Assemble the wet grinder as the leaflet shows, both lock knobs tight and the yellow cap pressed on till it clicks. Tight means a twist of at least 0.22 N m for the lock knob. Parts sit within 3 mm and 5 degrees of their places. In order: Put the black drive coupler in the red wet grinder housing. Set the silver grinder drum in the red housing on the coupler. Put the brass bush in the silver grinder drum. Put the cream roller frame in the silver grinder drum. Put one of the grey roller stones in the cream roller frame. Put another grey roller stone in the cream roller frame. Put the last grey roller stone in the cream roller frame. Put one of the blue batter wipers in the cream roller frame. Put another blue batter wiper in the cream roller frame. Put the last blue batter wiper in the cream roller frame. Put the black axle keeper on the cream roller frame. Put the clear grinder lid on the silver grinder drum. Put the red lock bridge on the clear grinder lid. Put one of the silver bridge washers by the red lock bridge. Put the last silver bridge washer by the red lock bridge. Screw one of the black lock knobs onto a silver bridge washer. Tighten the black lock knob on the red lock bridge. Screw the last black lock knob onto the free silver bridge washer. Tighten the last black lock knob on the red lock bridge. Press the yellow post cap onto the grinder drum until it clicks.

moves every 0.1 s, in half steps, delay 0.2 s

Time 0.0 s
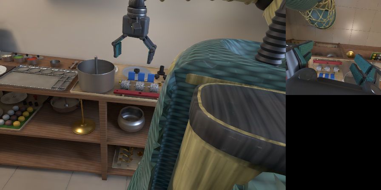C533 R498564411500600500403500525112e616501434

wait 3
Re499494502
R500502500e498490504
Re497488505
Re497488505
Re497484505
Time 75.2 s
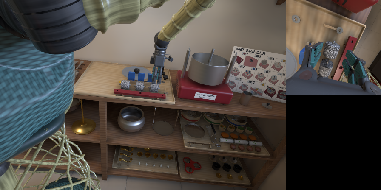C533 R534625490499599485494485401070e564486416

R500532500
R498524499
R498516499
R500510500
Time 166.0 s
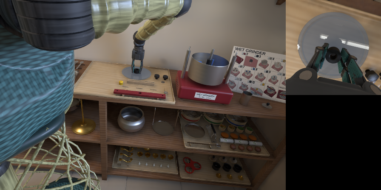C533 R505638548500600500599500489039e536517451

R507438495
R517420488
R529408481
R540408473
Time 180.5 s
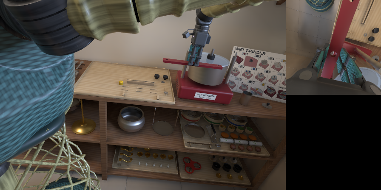C533 R575580466499600500509500600034e586483353

R587464545499502497500
R584468552
R581470553
R576474549
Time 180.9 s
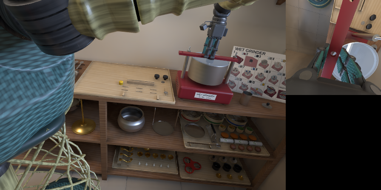C533 R595571474499600500510500599034e585482358

R565478541
R552482534501502498500
R536486527
R524490519
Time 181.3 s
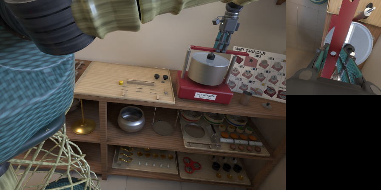C533 R611566484499600500511500599034e584483368

R514492511
R510494507
R507496504
R505498503
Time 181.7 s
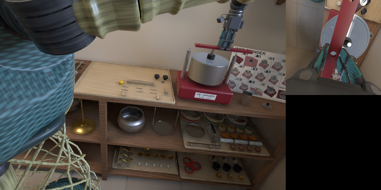C533 R617564487500600500511500599034e583484374

R503498504
R499498502
hold
hold
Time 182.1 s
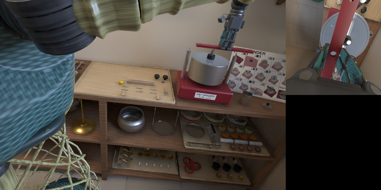C533 R618563488500600500511500599034e583484375

hold
hold
R487498514
R476498526
R465498539
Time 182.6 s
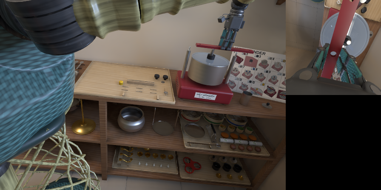C533 R618564488500600500511500599034e583484375

R465498541
R470500534
R478502523
R487506514
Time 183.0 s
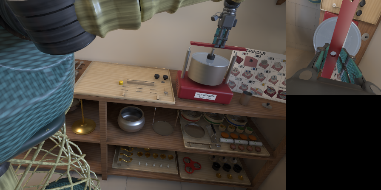C533 R611564496500600500511500599034e581484381

R492508507
R496508505
R497506501
R498508499
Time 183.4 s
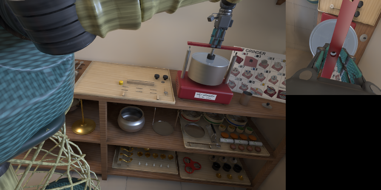C533 R609565499500600500511500599034e580485384

R498508499
R498508499
R498506499
R498506499
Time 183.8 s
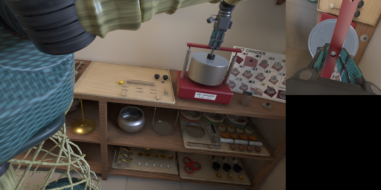C533 R609567499500600500511500599034e580485385

R499506502
R499504502
hold
R498498499
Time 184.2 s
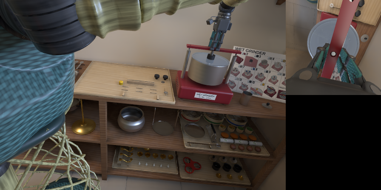C533 R609569499500600500511500599034e580486385

hold
hold
hold
R497506501
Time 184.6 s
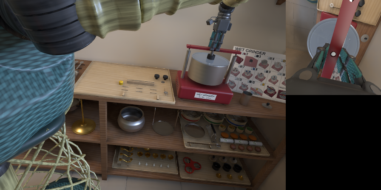C533 R609569499500600500511500599034e580486385

R497514501
R498516499
R500512500
R500510500
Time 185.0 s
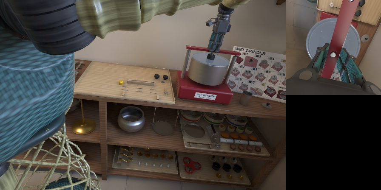C533 R608572499500600500511500599034e580487385

R498508499
R497504501
R497502501
R498502499500500500500
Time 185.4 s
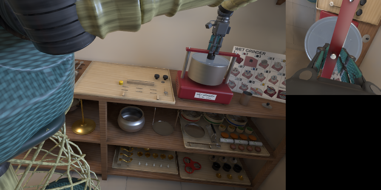C533 R609574499500600500511500599034e581488385

hold
R500500500
hold
R499502502500500500514
hold
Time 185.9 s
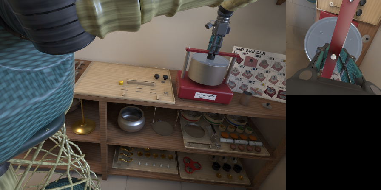C533 R609574499499600500511500599034e581489385

R498500499
hold
R498496499
R497484501
